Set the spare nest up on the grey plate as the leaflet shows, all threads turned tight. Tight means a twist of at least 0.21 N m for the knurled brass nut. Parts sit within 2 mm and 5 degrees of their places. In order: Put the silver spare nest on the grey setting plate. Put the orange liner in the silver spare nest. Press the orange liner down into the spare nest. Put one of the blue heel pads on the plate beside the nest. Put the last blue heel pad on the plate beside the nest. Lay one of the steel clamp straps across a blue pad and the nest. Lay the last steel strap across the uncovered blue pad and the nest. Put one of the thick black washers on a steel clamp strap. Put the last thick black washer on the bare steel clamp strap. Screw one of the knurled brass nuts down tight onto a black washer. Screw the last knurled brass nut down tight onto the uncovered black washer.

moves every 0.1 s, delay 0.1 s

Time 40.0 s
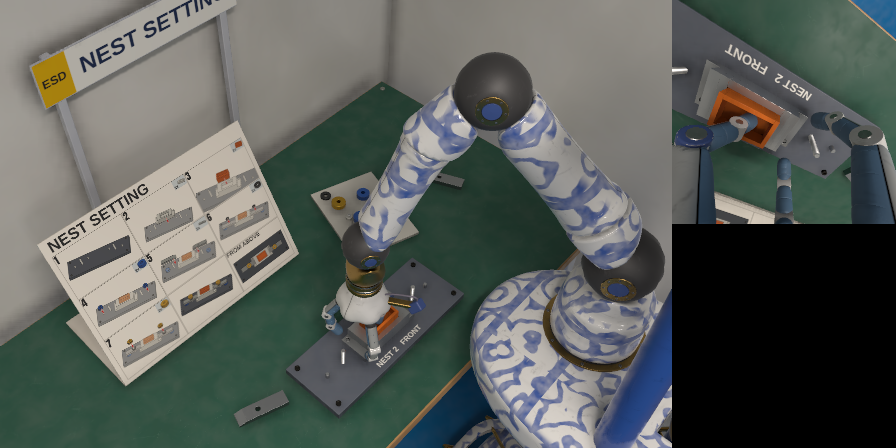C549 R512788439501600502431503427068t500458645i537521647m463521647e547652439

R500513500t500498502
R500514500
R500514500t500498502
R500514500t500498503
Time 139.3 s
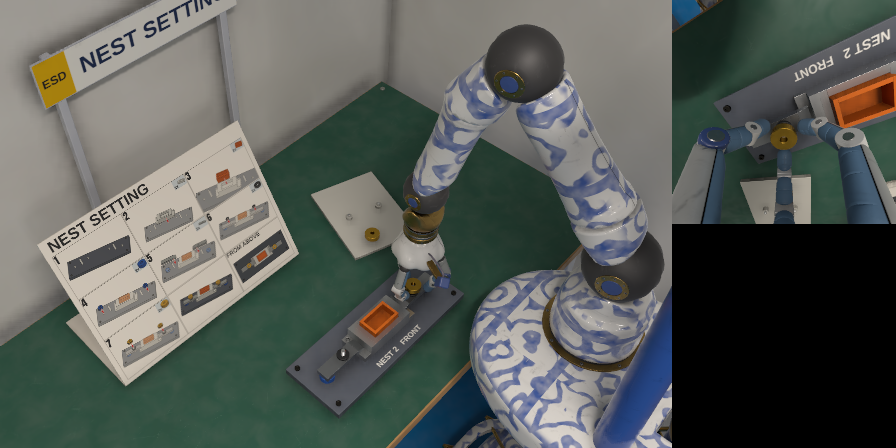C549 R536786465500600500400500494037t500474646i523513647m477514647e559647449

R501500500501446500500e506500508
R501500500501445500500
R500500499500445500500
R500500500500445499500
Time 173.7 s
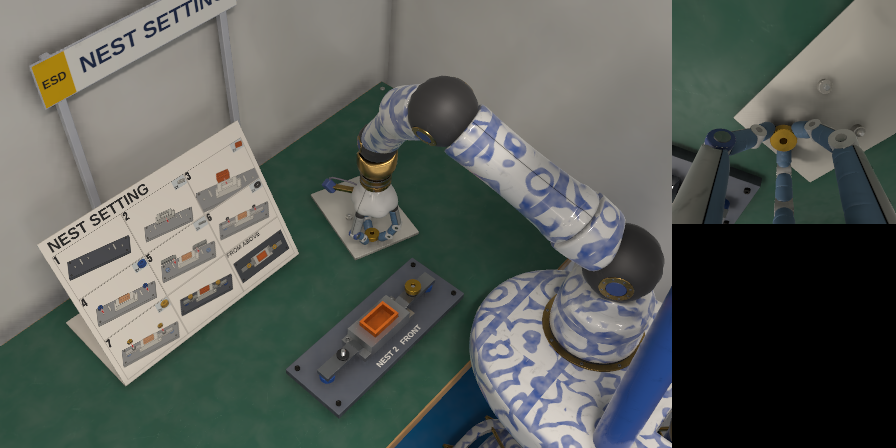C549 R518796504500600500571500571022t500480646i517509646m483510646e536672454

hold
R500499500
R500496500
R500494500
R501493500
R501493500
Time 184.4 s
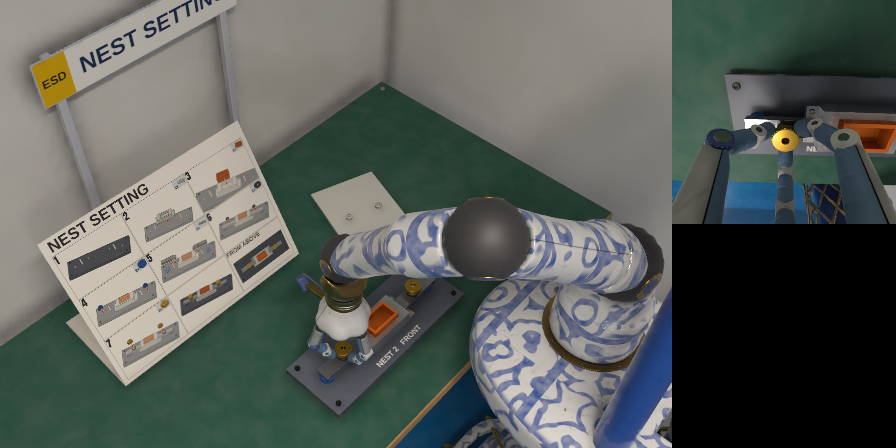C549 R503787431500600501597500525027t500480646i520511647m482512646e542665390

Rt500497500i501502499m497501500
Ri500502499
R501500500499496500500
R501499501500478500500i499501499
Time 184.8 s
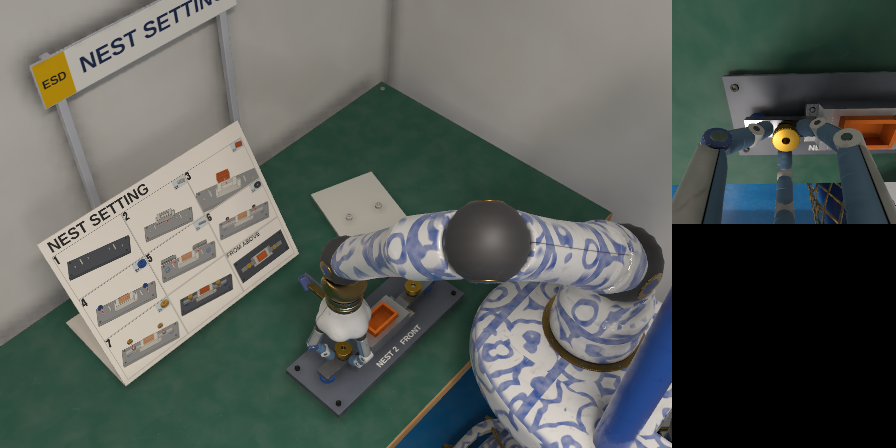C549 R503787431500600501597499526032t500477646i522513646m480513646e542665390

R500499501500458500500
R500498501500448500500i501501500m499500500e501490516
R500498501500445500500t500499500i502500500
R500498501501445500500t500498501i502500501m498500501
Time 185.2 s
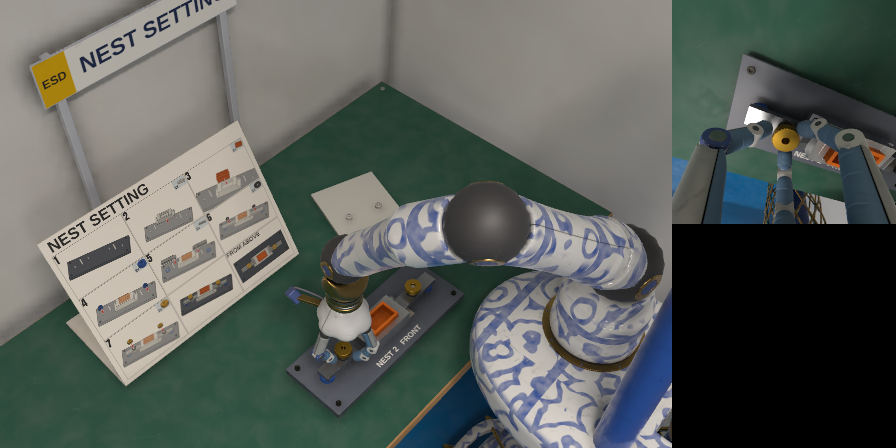C549 R503786431500600500566500575033t500477646i521514646m479513646e542661396

R500498501501445500500
R500499501500445500500t500498501
R500500501500445500500i500499500m499500500
R500500501500445500500t500499500
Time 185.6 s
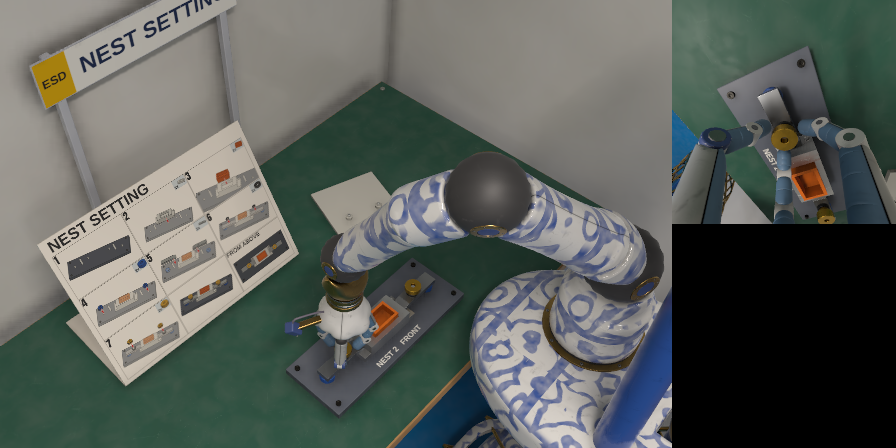C549 R504786431500600500483500598036t500474647i523514647m477513647e543657405

R500499500500445500500
R500499500501445500500e501495516
R500500500501445500500
R500500500501445500500
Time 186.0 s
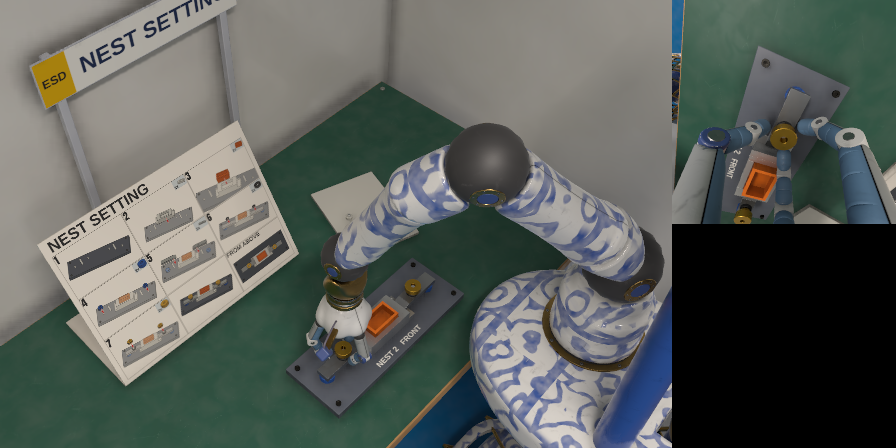C549 R503786431500600501417500556037t500474647i523513647m477513647e543654412

R500500501500446499500
R500499501500445499500
R500500500500445500500
R501500500501445500500
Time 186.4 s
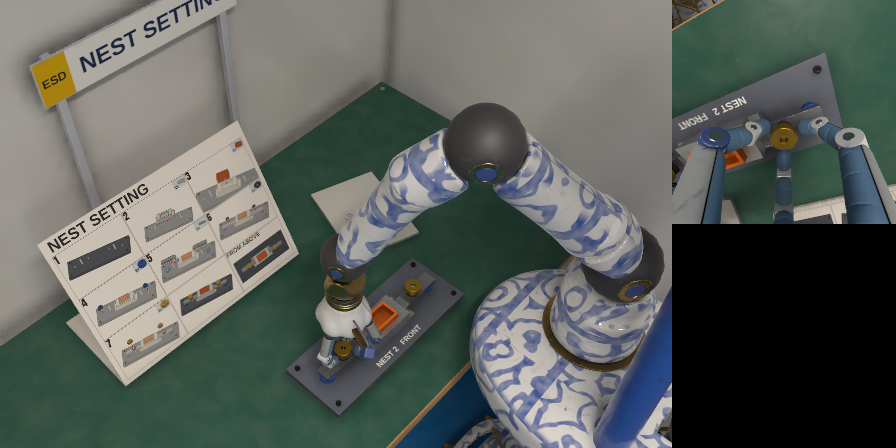C549 R503786431501600500400501490037t500474647i523513647m477513647e544653421

R501500500501446500500
R500500500501445500500e502500514
R500500500500445499500
R500500500500446499500
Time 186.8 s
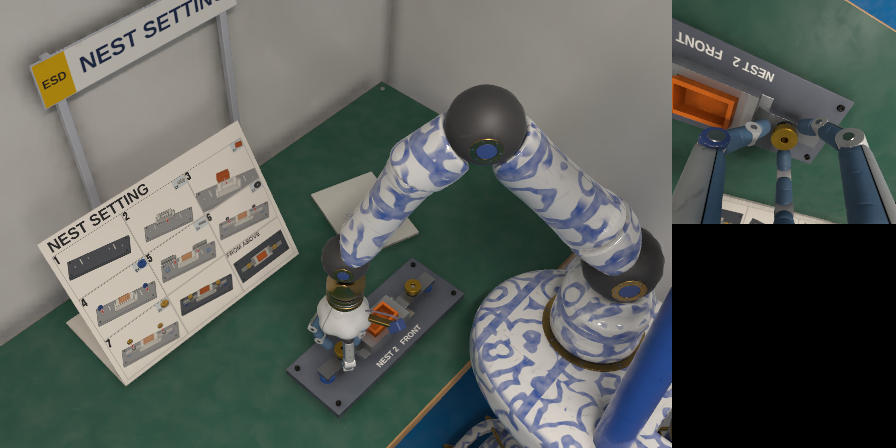C549 R504786431500600501437501422037t500474647i523513647m477513647e544653427

R500500500501446500500
R500500500501445500500
R500500500501445500500t500503500i498499500m503499500
R500500500500445499500t500505500i496498500m505497500
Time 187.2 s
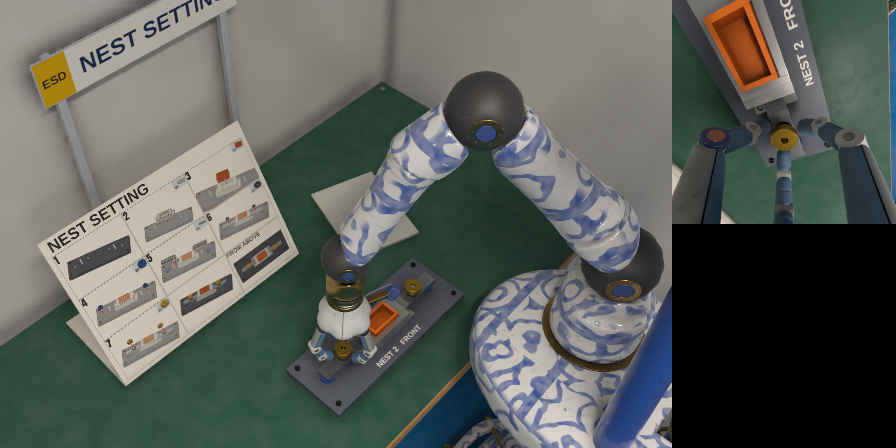C549 R504786431500600501511501401037t500474647i523513647m477513647e545653435

R501500500500446499500e502502516
R501500500501446500500t500505500i496498500m505497500
R500500500501449500500t500505500i496497500m505497500
R500500501500467500500t500503500i496497500m501500500
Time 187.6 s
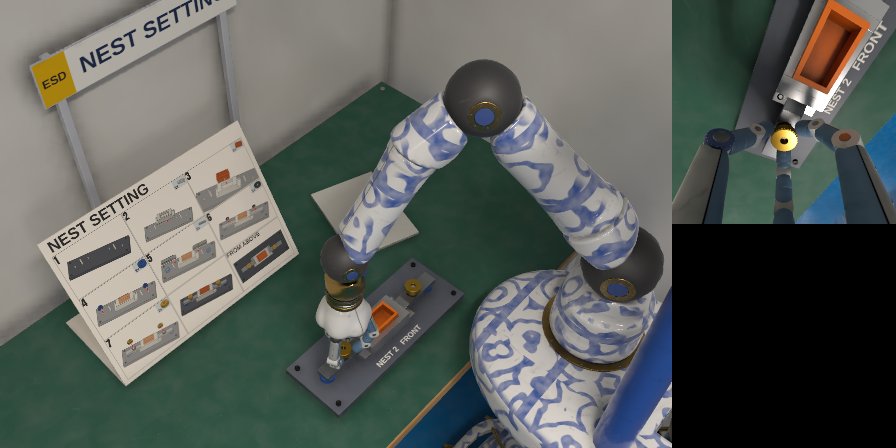C549 R504786430500600501578500438027t500479647i519511647m481510647e546654441

Rt500503499i497498499m504498498
Rt500508496i489493494m513493493
R500500499500504500500t500514493i482490489m521489488
R500499500500522500500t500516492i480489488m523488487
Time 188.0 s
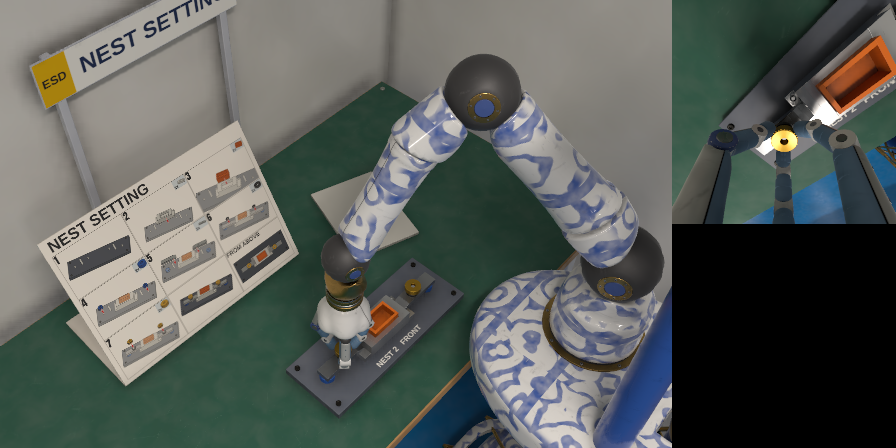C549 R504787431500600500588500453023t500481646i517509646m482510647e546655443

R500499500500542500500
R501499500499553500500i480491489
R500498500499555501500m521487488
R500498500500555501500
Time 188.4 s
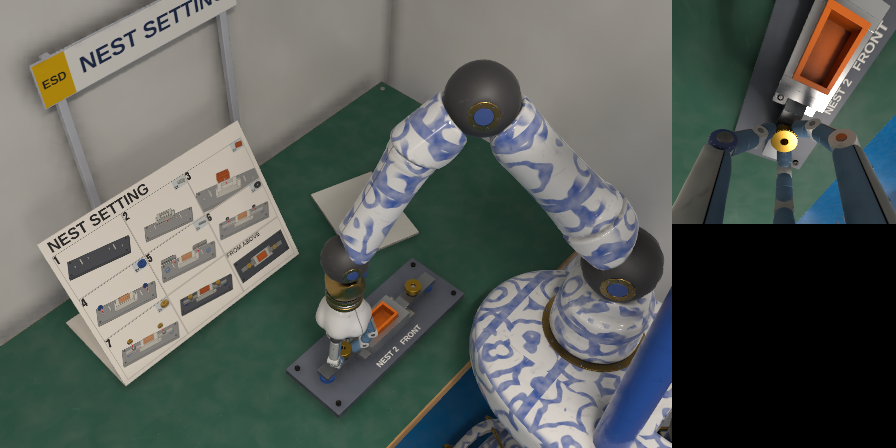C549 R504787431500600500539500408022t500482646i518509646m483510646e545654437

R500499499500555500500
R500499499499555500500
R500498500499555500500i479492489e498498480
R500498500499555500500
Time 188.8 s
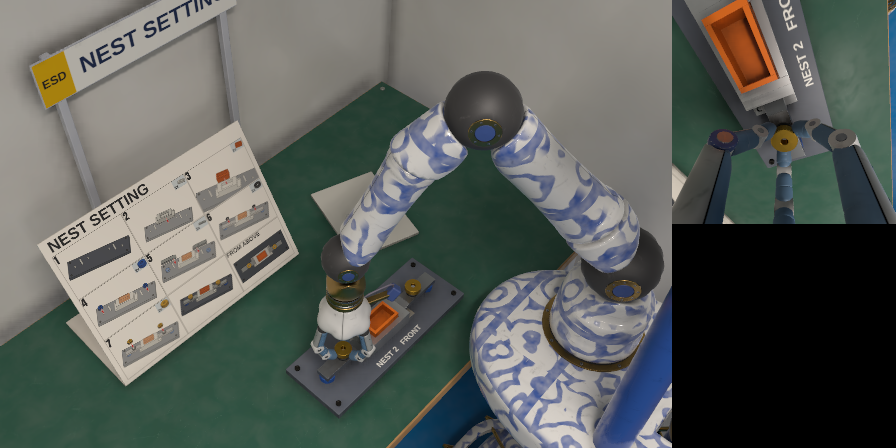C549 R504787431500600500471500404022t500482646i518509646m483510647e544653429

R499499500500555500500
R499499500500555501500
R499498500500555501500
R499498500499555501500i478493489
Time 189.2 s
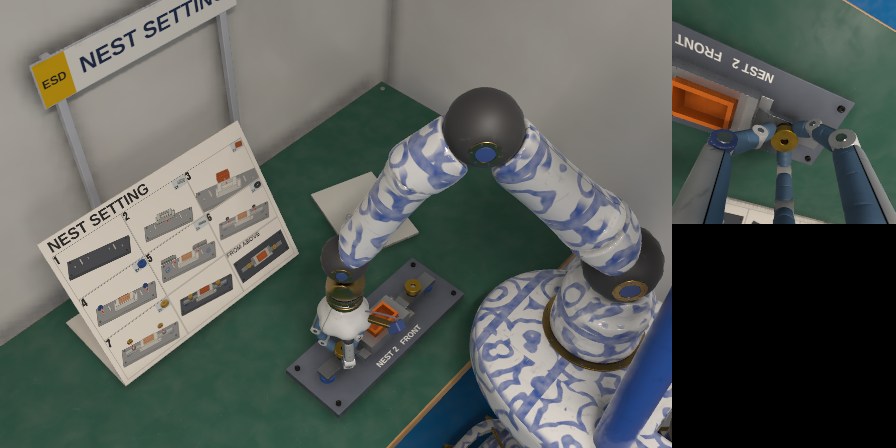C549 R504787431500600501407501463022t500482646i517509646m483510647e544653422

R499499500499555500500
R499498501499555500500
R499498501500554500500
R500499501500555500500e499504478
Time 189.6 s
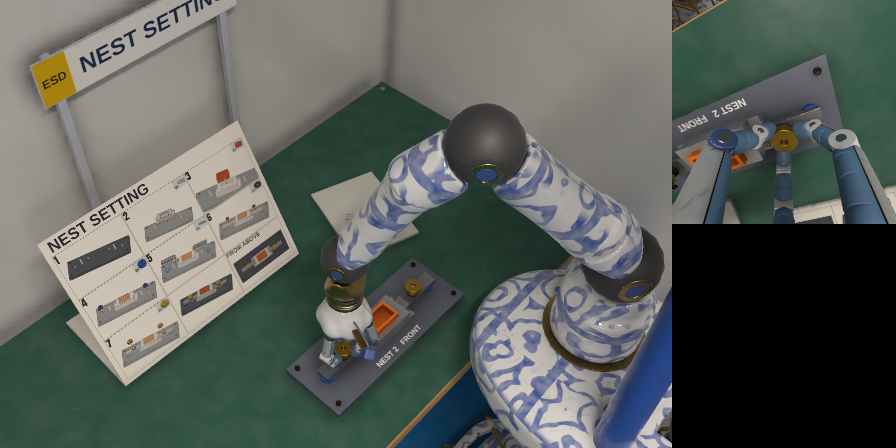C549 R504787431501600500408501540022t500482646i517509646m482510647e543654415

R500499501500555501500
R500499501500555501500
R500499501499555500500
R501499501499554500500
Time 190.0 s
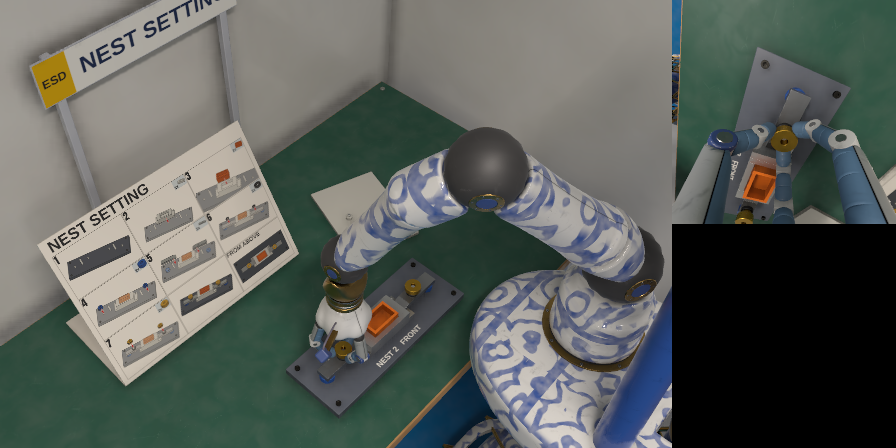C549 R503787431500600500464500593022t500482646i517510646m482510647e543656407

R501499501500555500500
R501499501500555500500e499509477
R501499501500555500500
R502499500500555500500
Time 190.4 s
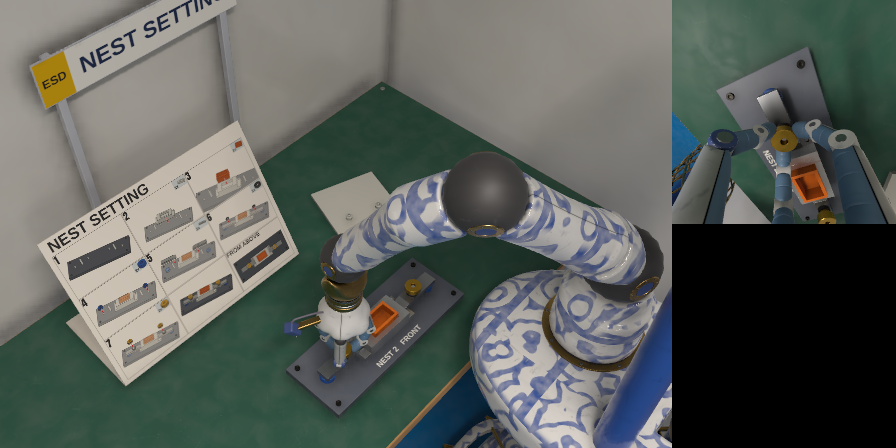C549 R503787431500600500532500595022t500482646i517510646m482510647e542660398

R502499500500555500500t500511495i484494492m516491491
R502499500499555500500t500504499i494498498m506497498
R502499500499551500500t500499500i500501500m499500500e499511482
R502499500500533500500t500499500i501501500m499500500
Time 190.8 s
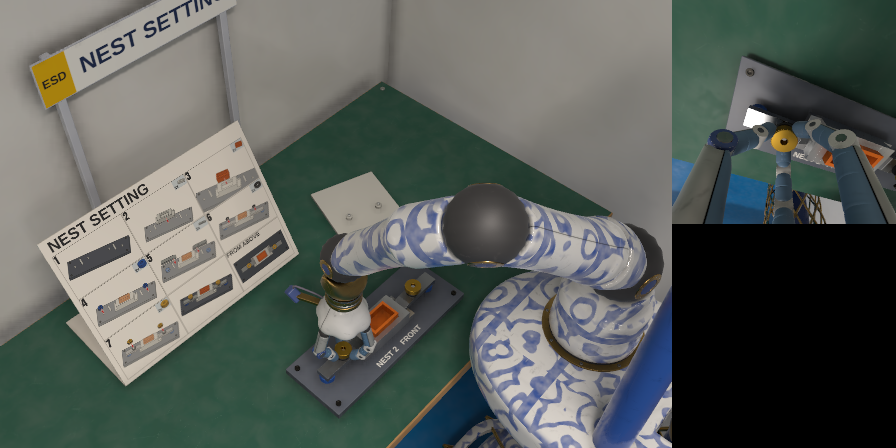C549 R503787431500600500590500544024t500481647i518509647m482510647e542664391

R501499499500513499500t500499499i501501499m498501499
R501500500t500499499i501502499
R501500500500500500500t500495499i503503499m495503500
Rt500494500i504503500m496502500
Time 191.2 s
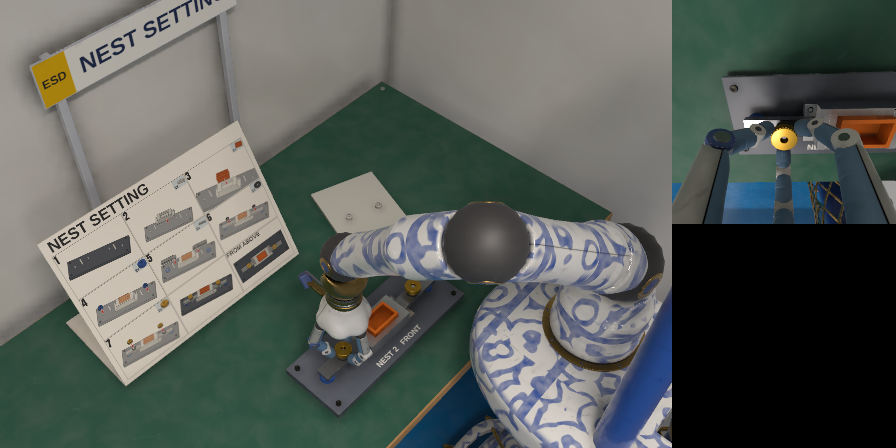C549 R504786431500600500597499525030t500478646i520512646m479511646e542665389

Ri503502500m497502500
R500500501500496500500t500498501
R500500501500478500500
R500500500500458500500
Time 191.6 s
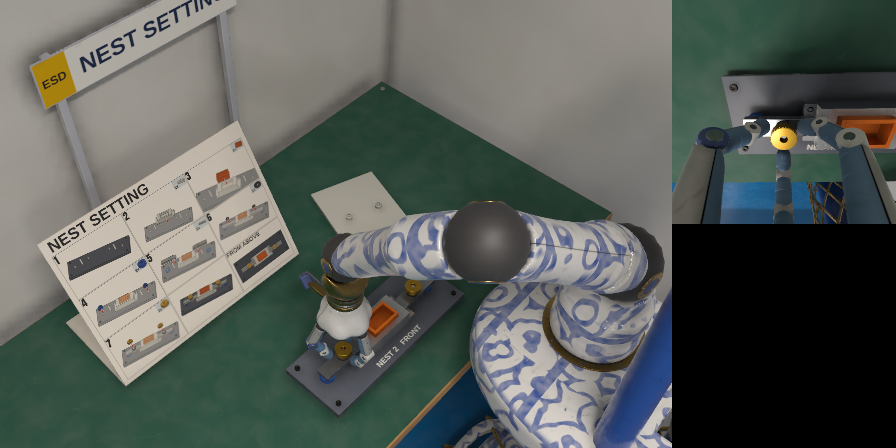C549 R504786431500600500593500537037t500473647i523513646m477513647e542664391

R500499500501447500500
R500499500501445500500
R500499500500445500500
R500500500500445500500e501492518
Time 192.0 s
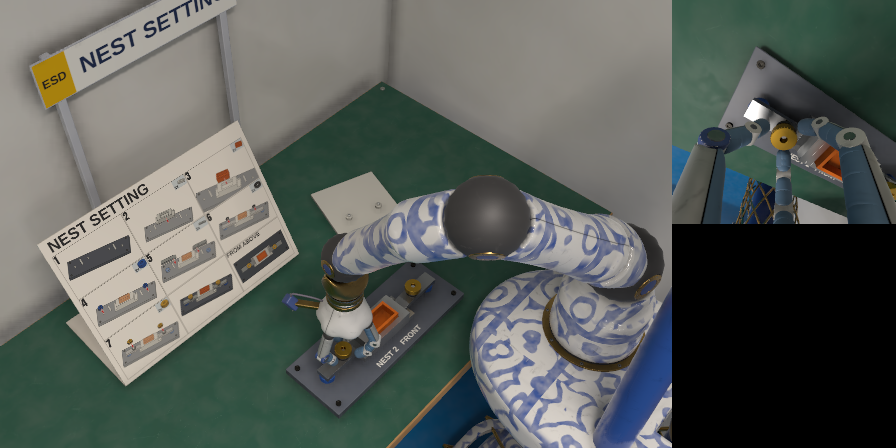C549 R504786431501600500541499591037t500473647i523513646m477513647e542659399

R500500500500445500500
R500499500501445500500
R500499501501445500500
R500500501500445500500
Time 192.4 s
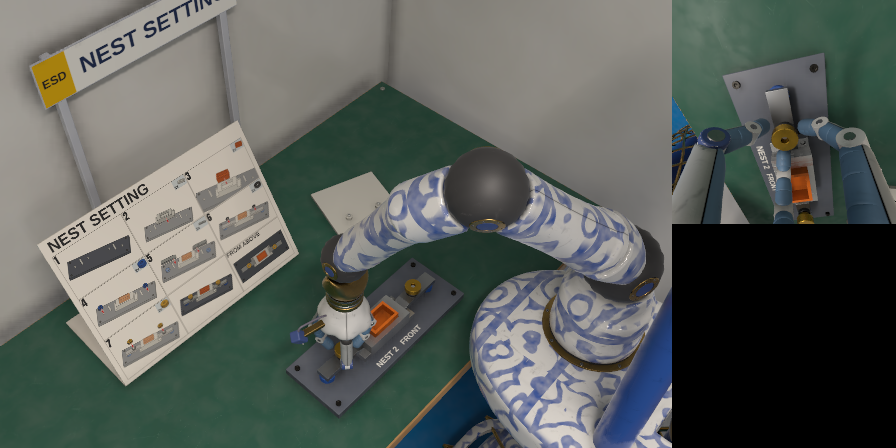C549 R504786431500600501473499596037t500473647i523513646m477513647e543656406

R500500500500445500500
R500499500500446500500
R500499500501446500500
R500500500501445499500
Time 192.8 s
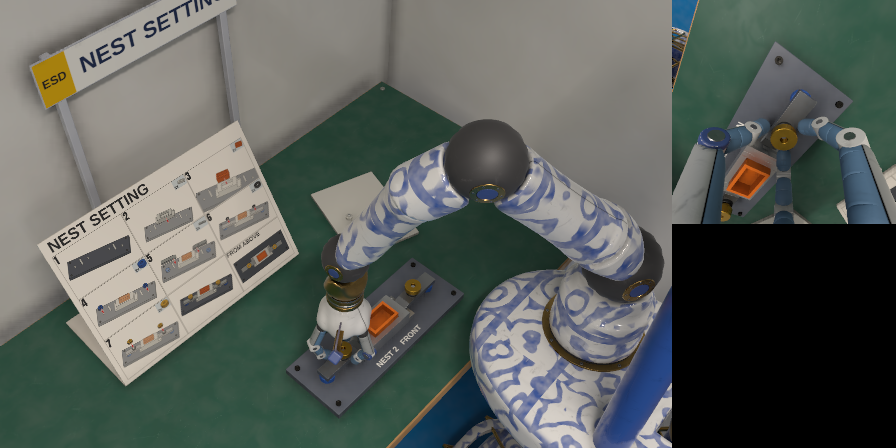C549 R504786431500600500412500548037t500473647i523513646m477513647e544654415

R500500500501445499500e501498515
R500500500500445500500
R500500500500446500500
R500500501500446500500
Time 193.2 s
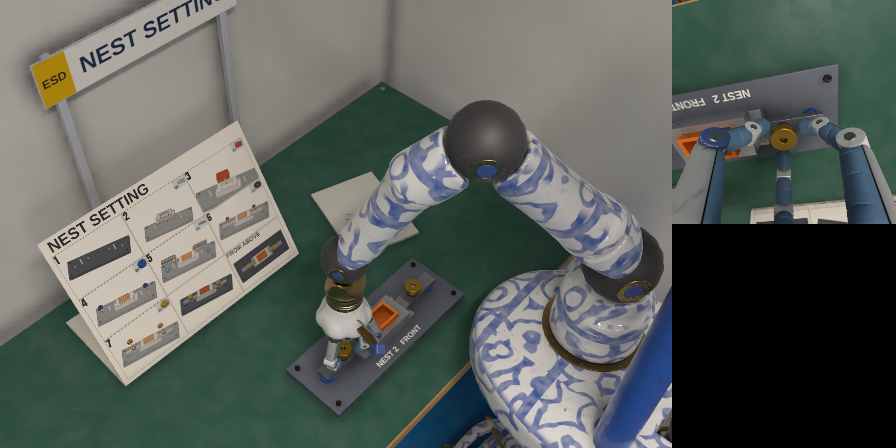C549 R504787431500600500408500462037t500473647i523513646m477513647e544653422

R500500500501445499500
R500500500501445499500
R500500500501445500500e501500514
R500500501500446500500
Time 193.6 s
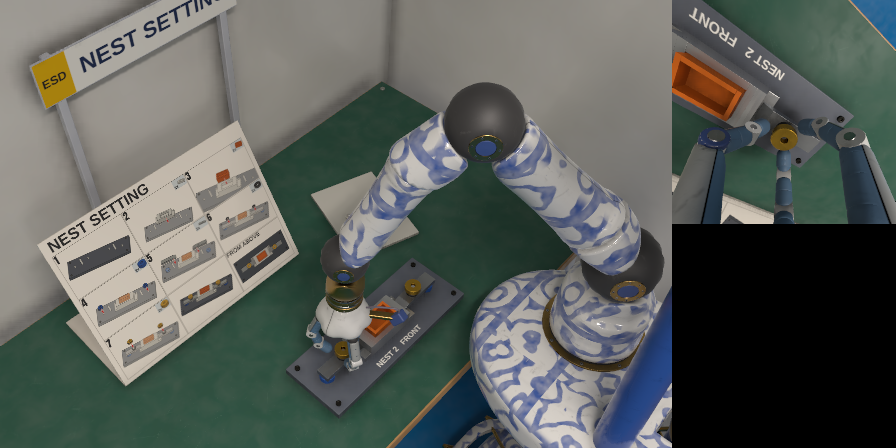C549 R504787431501600501454501411037t500473647i523513646m477513647e544653429

R501500500500446499500
R501500500501445499500t500504500i499499501m502499500
R500500500501445500500t500506500i497498501m504498500
R500500500500446500500i496498500m504498500
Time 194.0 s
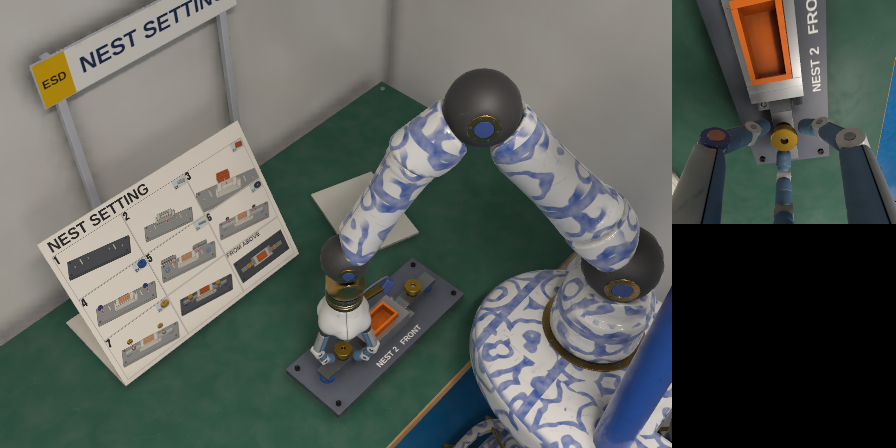C549 R504787431501600501540500408034t500476647i523513647m478512647e545654436

R500500500500446500500t500506500i495497500m504498500
R500499500500449500500t500501500i495497500m504498500e502503514
R501499500501467500500i495497500m504498500
R501500500500488500500t500504498i496497498m504498498
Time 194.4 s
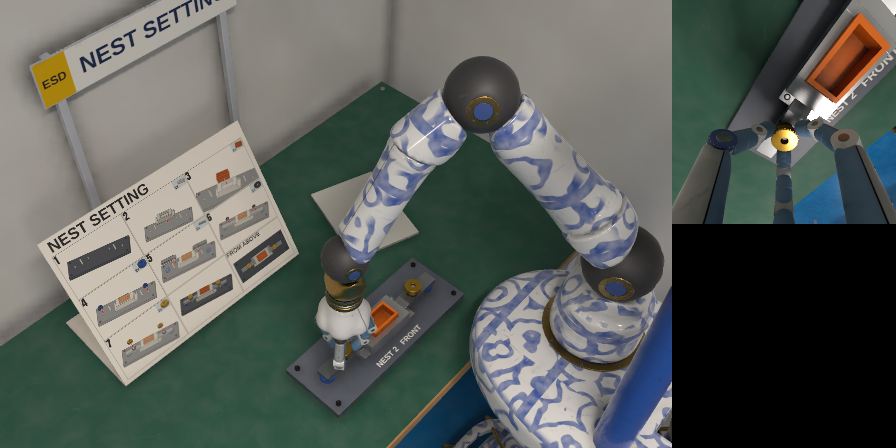C549 R504787431500600500587500450027t500479647i519511647m481511647e546655442

R500500500500498500500t500511495i490493494m510494495
R499500501500504500500t500515494i486491492m513492493
R500500500500522500500
R500499500499542500500t500512495i487491493m513492493
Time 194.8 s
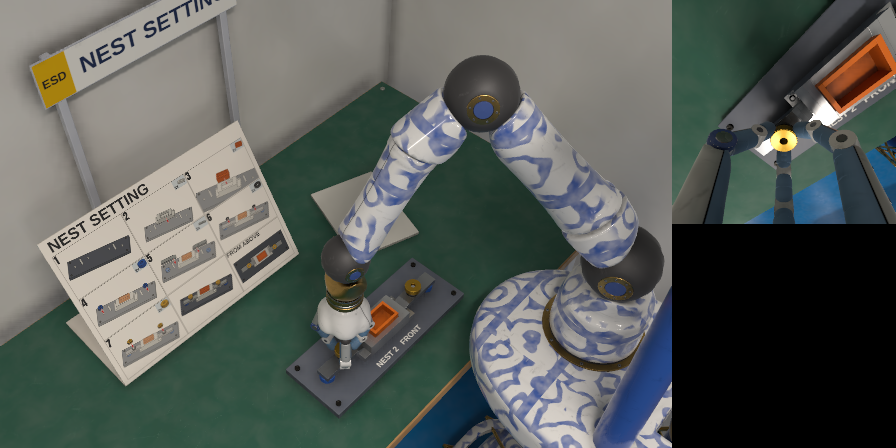C549 R504787431500600500587500450023t500481646i517511646m483511646e545655441

R500499500499553500500t500512495i486490492m513490493
R500499500500555501500t500514493i484489490m515489491
R500499500500555501500t500516493i482488489m517488490
R500499500499555500500t500516492i481487488m517487489
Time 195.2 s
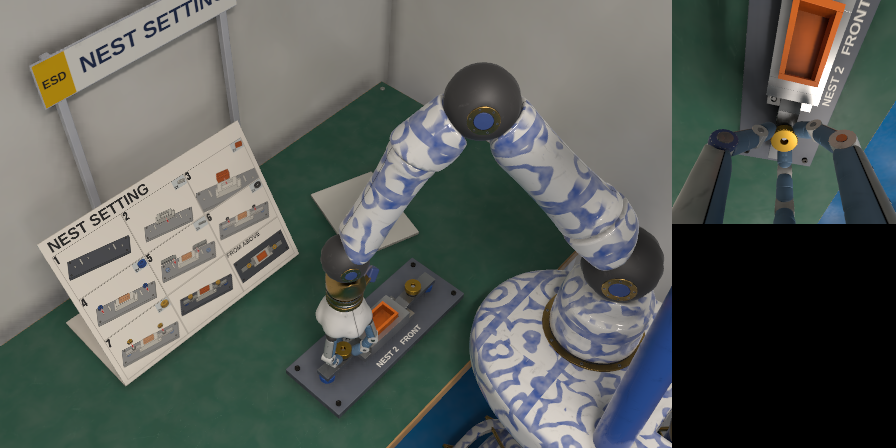C549 R504787431500600501520501402023t500481646i517510646m483511646e545653434

R500499500499555500500
R500499500499555500500
R500499500500555500500
R500499500500555500500e498500479
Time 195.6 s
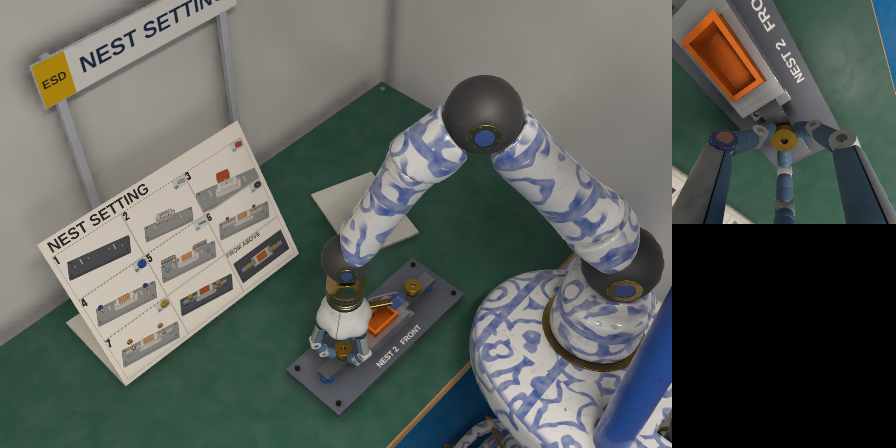C549 R504787431501600500453500412023t500482646i517510646m483511646e544653428

R500499500500555501500
R500499500499555501500
R500499500499554500500
R500499501499555500500
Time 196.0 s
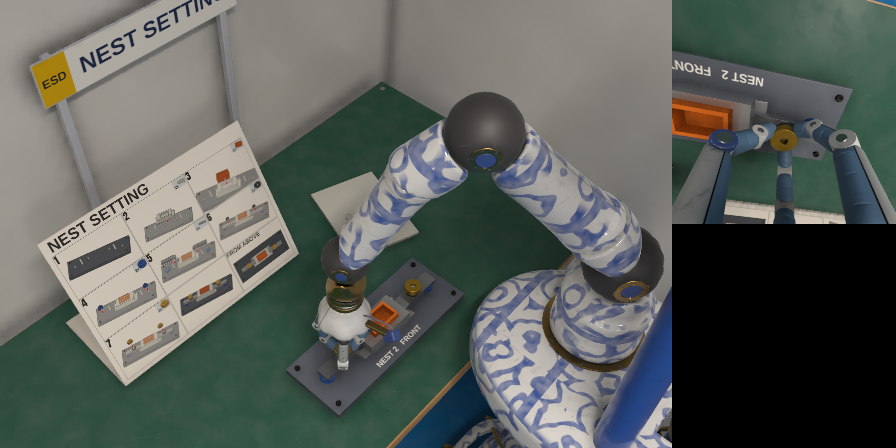C549 R504787431500600500404500472023t500481646i517510646m483511646e543653420

R500499500500555500500m516486489
R500499500500554500500e499503478
R500499500500554501500
R500499500500555501500
